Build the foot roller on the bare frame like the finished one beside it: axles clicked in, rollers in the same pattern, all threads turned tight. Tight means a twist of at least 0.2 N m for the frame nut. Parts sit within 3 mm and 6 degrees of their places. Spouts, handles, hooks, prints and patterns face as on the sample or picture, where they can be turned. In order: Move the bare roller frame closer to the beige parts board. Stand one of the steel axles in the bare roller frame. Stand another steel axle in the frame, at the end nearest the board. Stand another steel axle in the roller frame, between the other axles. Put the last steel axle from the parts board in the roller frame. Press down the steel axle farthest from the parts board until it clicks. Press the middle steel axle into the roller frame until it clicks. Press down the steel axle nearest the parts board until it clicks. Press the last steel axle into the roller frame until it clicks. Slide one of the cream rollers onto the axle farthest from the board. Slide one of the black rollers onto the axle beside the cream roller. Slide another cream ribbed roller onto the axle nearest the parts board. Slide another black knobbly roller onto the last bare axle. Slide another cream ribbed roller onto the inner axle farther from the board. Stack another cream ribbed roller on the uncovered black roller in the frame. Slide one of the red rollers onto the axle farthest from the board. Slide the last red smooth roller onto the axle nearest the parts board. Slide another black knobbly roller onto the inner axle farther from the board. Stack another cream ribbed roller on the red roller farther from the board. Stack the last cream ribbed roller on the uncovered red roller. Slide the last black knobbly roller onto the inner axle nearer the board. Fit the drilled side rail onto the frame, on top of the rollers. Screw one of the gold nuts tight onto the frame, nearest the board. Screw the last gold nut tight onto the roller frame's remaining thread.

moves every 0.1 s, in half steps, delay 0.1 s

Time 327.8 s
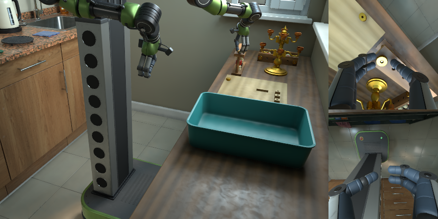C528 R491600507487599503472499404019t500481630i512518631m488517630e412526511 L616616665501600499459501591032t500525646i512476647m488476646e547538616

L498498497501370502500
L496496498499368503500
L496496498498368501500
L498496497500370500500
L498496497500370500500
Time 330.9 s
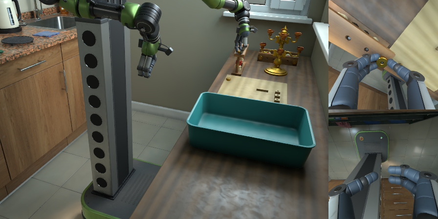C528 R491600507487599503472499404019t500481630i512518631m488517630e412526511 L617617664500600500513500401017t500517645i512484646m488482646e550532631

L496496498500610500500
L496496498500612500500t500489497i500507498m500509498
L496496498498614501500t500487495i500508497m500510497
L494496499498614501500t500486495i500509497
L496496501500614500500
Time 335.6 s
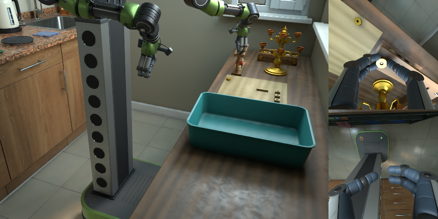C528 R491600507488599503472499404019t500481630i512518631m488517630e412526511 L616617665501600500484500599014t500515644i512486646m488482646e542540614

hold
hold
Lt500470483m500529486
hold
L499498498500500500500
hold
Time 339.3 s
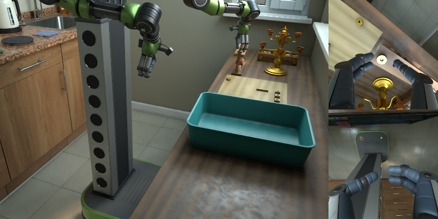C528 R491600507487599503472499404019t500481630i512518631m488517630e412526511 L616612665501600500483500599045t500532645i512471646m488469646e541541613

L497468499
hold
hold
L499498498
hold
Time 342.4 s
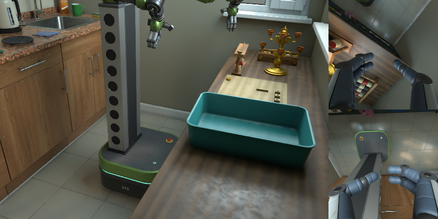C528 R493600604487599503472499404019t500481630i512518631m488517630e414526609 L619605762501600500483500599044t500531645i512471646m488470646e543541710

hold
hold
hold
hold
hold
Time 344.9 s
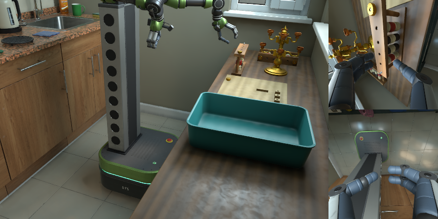C528 R493600604488599503472499404019t500481630i512518631m488517630e414526608 L609609694567571479438569537044t500531645i512471646m488470646e497547694

L480530362469486511500
L482532362468482517500
L484534361468476521500
L484542364468468528500
L483548367468462536500
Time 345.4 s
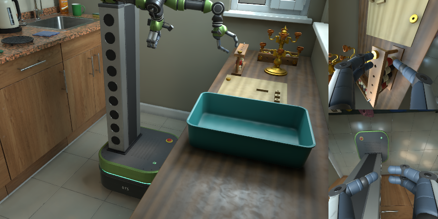C528 R493600604488599503472499404019t500481630i512518631m488517630e414526608 L604615665563572473427568512044t500531645i512471646m488470646e498547698

L485556377471454543500
L489558390476448547500
L493560411482444553500
L495560428489442556500
L499558448496442558500
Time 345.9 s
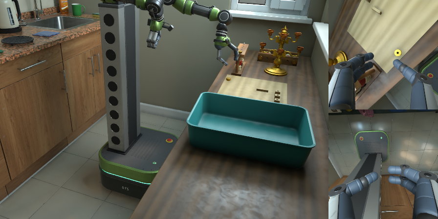C528 R493600604488599503472499404019t500481630i512518631m488517630e414526608 L600627642546586480413540472044t500531645i512471646m488470646e513548694

L500554464501444559500
L500550478507448558500
L499544488511454555500
L498534497511468545500
L497522499511482534500
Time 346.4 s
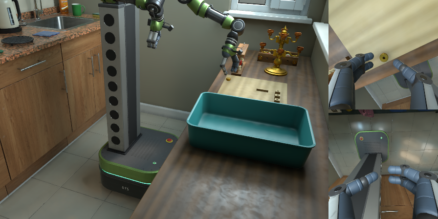C528 R493600604488599503472499404019t500481630i512518631m488517630e414526608 L599639636511599496421507439044t500531645i512471646m488470646e535544683

L497512502
L497504502503498508500
hold
hold
hold
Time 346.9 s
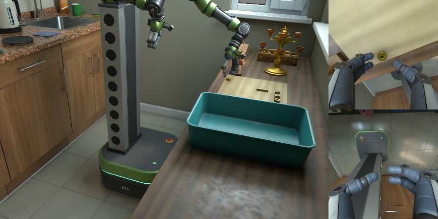C528 R493600604487599503472499404019t500481630i512518631m488517630e414526608 L598642636500600500424500435044t500531645i512471646m488470646e546540679

hold
hold
hold
hold
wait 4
L499516503t500496500i500505500m500505500
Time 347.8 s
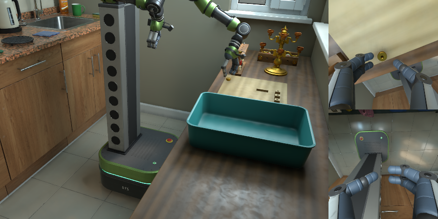C528 R493600604487599503472499404019t500481630i512518631m488517630e414526608 L598642636500600500424500435044t500531645i512471646m488470646e546540679

L499532503
L498540501t500496500m500505500
L498534501t500496500i500505500m500505500
L498520501t500496500i500504500m500505500
L498508501500500500500t500496500i500504500m500505500
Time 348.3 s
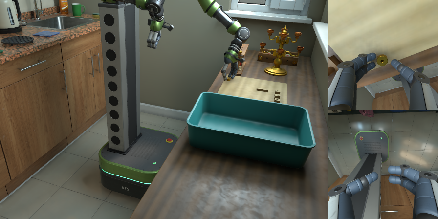C528 R493600604487599503472499404019t500481630i512518631m488517630e414526608 L599648636500600500424500435032t500526645i512477646m488477646e552536676

Lt500496500i500504500m500505500
Lt500496500i500504500m500505500
Lt500496500i500504500m500505500
Lt500496500i500504500m500505500
Lt500498500i500505500m500505500
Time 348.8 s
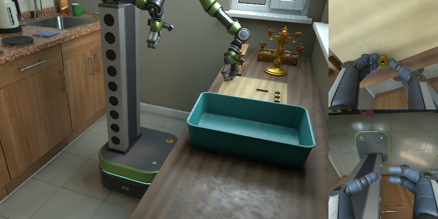C528 R493600604488599503472499404019t500481630i512518631m488517630e414526608 L598649636500600500424500435021t500520645i512482646m488483647e554535675

L500492500500498500500t500499500i500501500m500501500
L498476501500496500500t500495498i500503498m500504498
L501450504500488500500t500489496i500506497m500507497
L501420509500478500500t500487495i500509497m500509496
L504398517500466500500
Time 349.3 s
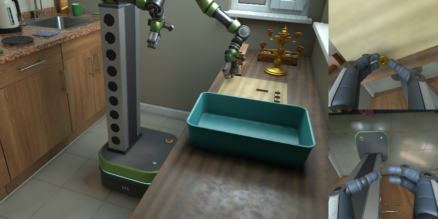C528 R493600604487599503472500404019t500481630i512518631m488517630e414526608 L599644636500600500427500432017t500518645i512484646m488485646e549538677

L510386529500458500500i500510497m500509497
L516384545500454500500
L524394561500452500500
L531406575500450500500
L539422590500450500500
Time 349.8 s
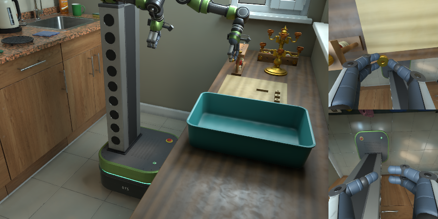C528 R493600604488599503472500404019t500481630i512518631m488517630e414526608 L602621644500600500451500413017t500518644i512484646m488485646e533545687

L546436604500452500500
L549454616500454500500
L552468624500456500500
L553480629502456499500
L555490629502458499500
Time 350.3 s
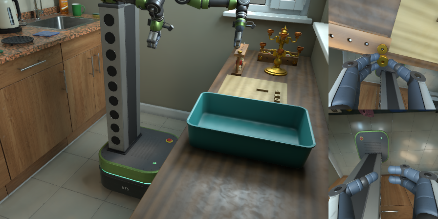C528 R493600604488599503472499404019t500481630i512518631m488517630e414526608 L613610667500600499484499401017t500518644i512484646m488485646e530546693

L555496629503460501500
L555500629503462501500
L554500630502462499500
L554500630502462499500
L551498627502462499500
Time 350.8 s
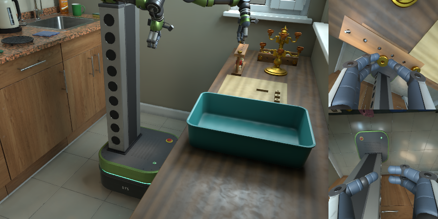C528 R493600604488599503472499404019t500481630i512518631m488517630e414526608 L625609695500600499513499401017t500518644i512484646m488485646e537544699

L548498615502464499500
L537498591502472499500
L524498561500480500500
L511498531
hold
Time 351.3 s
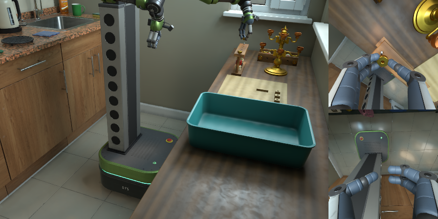C528 R493600604487599503472499404019t500481630i512518631m488517630e414526608 L634609715499600499534499406017t500518644i512484646m488485646e547540707

L498498501502500499500
hold
hold
hold
hold
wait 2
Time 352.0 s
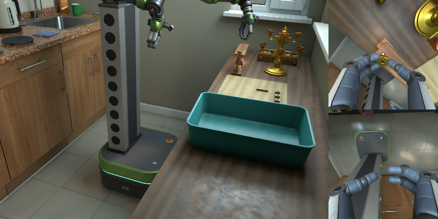C528 R493600604487599503472499404019t500481630i512518631m488517630e414526608 L635609716500600500535500406017t500518644i512484646m488485646e547540707

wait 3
L499508498
L501516497
L501520497
L501514497
L499510498
L499510498
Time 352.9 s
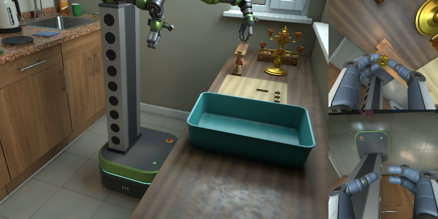C528 R493600604487599503472499404019t500481630i512518631m488517630e414526608 L635612716500600500535500406017t500518644i512484646m488485646e548539707

L497512499
L497512499
hold
hold
hold
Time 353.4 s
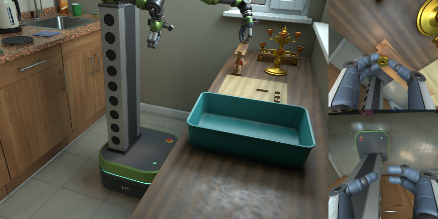C528 R493600604488599503472499404019t500481630i512518631m488517630e414526608 L635615716500600500535500406016t500518644i512484646m488485646e549539707

hold
L499498498500544500500
L497498499500588500500
L499498498500624500500t500490497i500511496m500510496
L499498498500634500500
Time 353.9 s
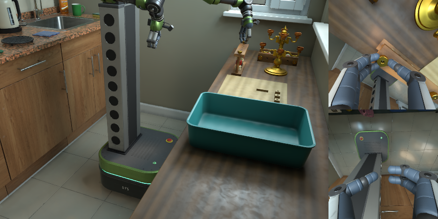C528 R493600604488599503472499404019t500481630i512518631m488517630e414526608 L635615716500600500515500401017t500518644i512484646m488485646e553537709

L499498498498636501500
L499496498498636501500
L496494498498636501500
L496494498500636500500
L496494498501636502500
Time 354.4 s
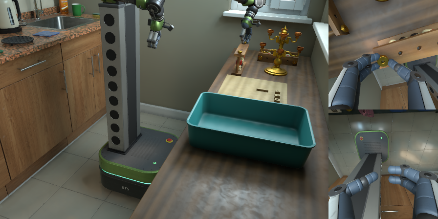C528 R493600604487599503472499404019t500481630i512518631m488517630e414526608 L635616716501600500426500433017t500518645i512484646m488486646e571525710

L496494498501636502500
L496496498501636502500
L499496498503636501500
L499496498503636501500
L499496498502636499500
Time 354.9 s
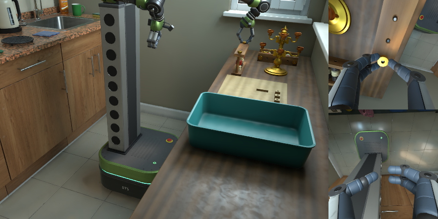C528 R493600604487599503472499404019t500481630i512518631m488517630e414526609 L635616716500600499403500526017t500518645i512484646m488486646e574523703

L497496499502638499500
L497496499502638499500
L497496499503638498500
L497496499503636498500
L498496497501636497500i500510496m500508497
